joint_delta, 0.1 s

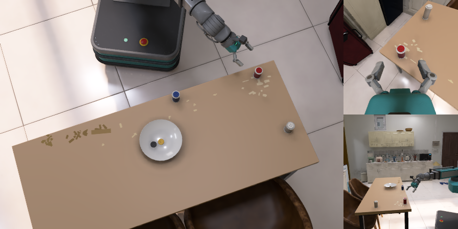R joints -46 39 35 27 -38 147, 505 546 856, 35 76 -54, 91 -42 0, 70. Torso joints 462. Camera 1360 360 2656, -31 -4 -95, -13 99 -1

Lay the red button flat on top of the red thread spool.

R508488488507499491500
